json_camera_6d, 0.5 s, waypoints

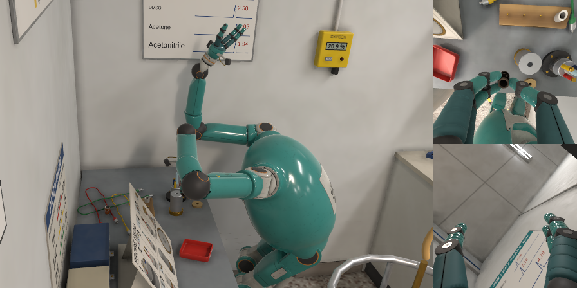R 67 -465 1773, 59 -67 -46, 47 -17 86, 126, tips 0 -75 146, 12 74 147, -12 74 147. L -129 174 1755, -7 92 39, -21 -40 89, 11, tips 0 15 145, 12 -14 147, -12 -13 147. Base. Camera 1872, 8 -91 -42
{"right": {"position": [0.067, -0.465, 1.773], "rotation": [0.658, 0.722, -0.214, 0.472, -0.174, 0.864], "gripper": 0.126, "thumb": [0.000, -0.075, 0.146], "index": [0.012, 0.074, 0.147], "middle": [-0.012, 0.074, 0.147]}, "left": {"position": [-0.129, 0.174, 1.755], "rotation": [-0.974, 0.023, -0.224, -0.214, -0.395, 0.893], "gripper": 0.011, "thumb": [0.000, 0.015, 0.145], "index": [0.012, -0.014, 0.147], "middle": [-0.012, -0.013, 0.147]}, "base": [0.000, 0.000, 0.000]}

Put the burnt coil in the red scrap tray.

{"right": {"position": [0.067, -0.465, 1.773], "rotation": [0.658, 0.722, -0.214, 0.471, -0.174, 0.865], "gripper": 0.126, "thumb": [0.000, -0.075, 0.146], "index": [0.012, 0.074, 0.147], "middle": [-0.012, 0.074, 0.147]}, "left": {"position": [-0.088, 0.307, 1.611], "rotation": [-0.974, 0.018, -0.226, -0.215, -0.389, 0.896], "gripper": 0.000, "thumb": [0.000, 0.004, 0.141], "index": [0.012, -0.005, 0.144], "middle": [-0.012, -0.005, 0.143]}, "base": [0.000, 0.000, 0.000]}
